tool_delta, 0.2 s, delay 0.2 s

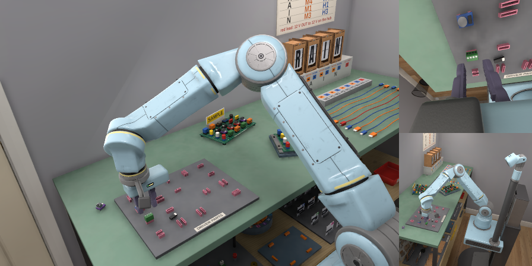R -185 512 595, 0 100 0, 82 0 57, 27. Base. Camera 577, -4 47 88, 100 8 0

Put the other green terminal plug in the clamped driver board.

R499500525500499500500 B500500500
